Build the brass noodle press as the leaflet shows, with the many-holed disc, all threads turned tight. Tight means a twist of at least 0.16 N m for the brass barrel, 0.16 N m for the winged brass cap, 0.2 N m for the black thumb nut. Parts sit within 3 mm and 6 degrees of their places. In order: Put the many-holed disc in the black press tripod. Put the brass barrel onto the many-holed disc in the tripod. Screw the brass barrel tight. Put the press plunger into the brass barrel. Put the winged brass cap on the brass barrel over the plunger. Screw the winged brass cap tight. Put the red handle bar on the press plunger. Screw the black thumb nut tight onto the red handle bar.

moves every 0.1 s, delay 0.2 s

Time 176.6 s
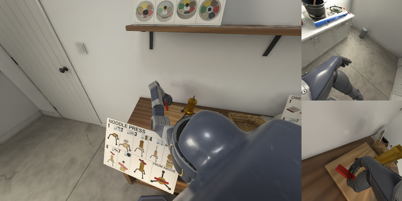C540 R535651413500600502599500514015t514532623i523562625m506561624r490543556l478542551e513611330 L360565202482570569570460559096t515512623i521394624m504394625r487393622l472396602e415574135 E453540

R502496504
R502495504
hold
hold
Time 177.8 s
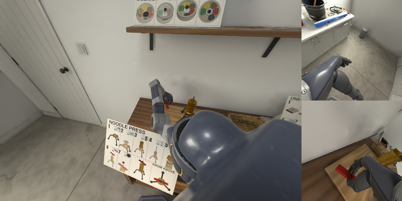C540 R535648415500600501599500514015t514532623i523562625m506561624r490543556l478542551e513610332 L361564202482570569570460559096t515512623i521394624m504394625r487393622l472396602e415575135 E453540

R500475499e499478501 L501475499e498477501
R500479499e500479501 L501480499e499480500
R501481499e500479500 L501482499e500481500
R501479499e500478500 L501479499e499479500
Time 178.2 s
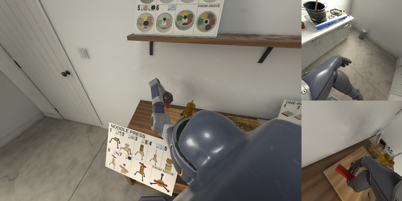C540 R535646415500600502599500514015t514532623i523562625m506561624r490543556l478542551e513610332 L361563202482570569570460559096t515512623i521394624m504394625r487393622l472396602e415573135 E453540

R501478499e500478501 L501478499e499478500
R501479499e500479501 L501480499e499480500
R501480499e500479501 L501480499e499480500
R501480499e500479501 L501480499e499480500
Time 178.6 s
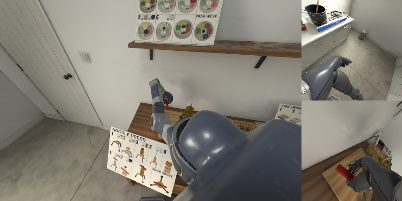C540 R535646415500600502599500514015t514532623i523562625m506561624r490543556l478542551e513610332 L361563202482570569570460559096t515512623i521394624m504394625r487393622l472396602e415573135 E453540

R501481499e500479500 L501481499e500481500
R501486499e500480500 L501486499e502485500
R500493499e500488500 L501493499
hold
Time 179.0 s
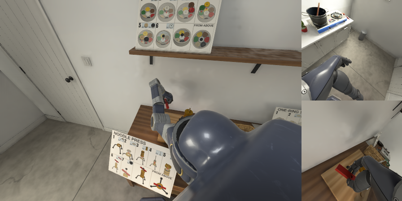C540 R535647415500600502599500514015t514532623i523562625m506561624r490543556l478542551e513610332 L361564202482570569570460559096t515512623i521394624m504394625r487393622l472396602e415574135 E453540

hold
R501498500
hold
hold
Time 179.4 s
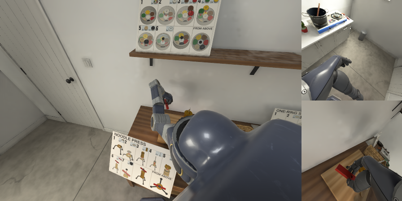C540 R535648415500600501599500514015t514532623i523562625m506561624r490543556l478542551e513609332 L360565202482570569570460559096t515512623i521394624m504394625r487393622l472396602e416574135 E453540

R501495499500499500500
R501489499500496500500
R500478498500492500500
R500467497499488500500
R500461497499486500500
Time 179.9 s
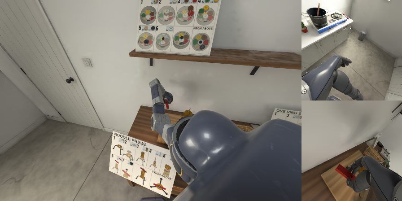C540 R535646415500600501599500517015t514532623i523562625m506561624r490543556l478542551e513609332 L361565202482570569570460559096t515512623i521394624m504394625r487393622l472396602e416574135 E453540

R500459497499486500500
R500467497499489500500
R501479498500492500500
R501489499
